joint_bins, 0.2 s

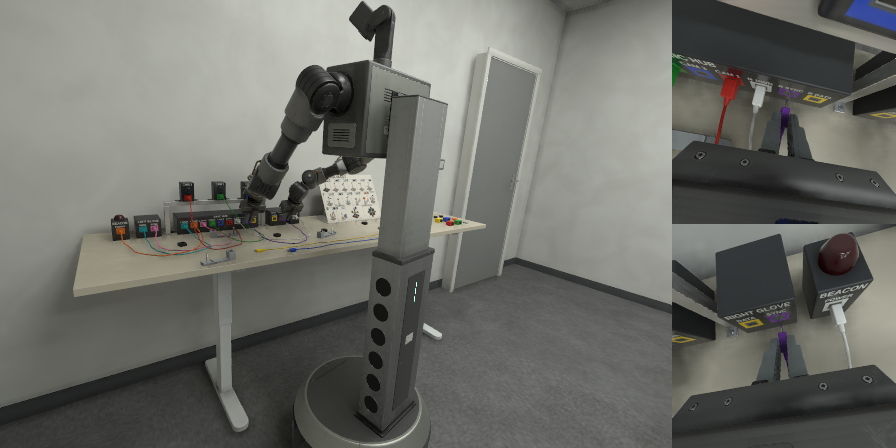R joints 55 7 -90 59 -28 -55 120, 660 -84 51, 62 -12 -77, -18 -98 0, 11. L joints 35 5 -37 57 -14 -49 40, 696 114 54, 57 -11 -81, -18 -98 0, 11. Torso joints 900. Base. Camera -658 915 429, 67 -70 -23, -71 -70 6

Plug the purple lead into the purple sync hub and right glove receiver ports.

130 125 129 117 130 136 123 0 136 123 128 112 129 134 125 0 128 128 128 128
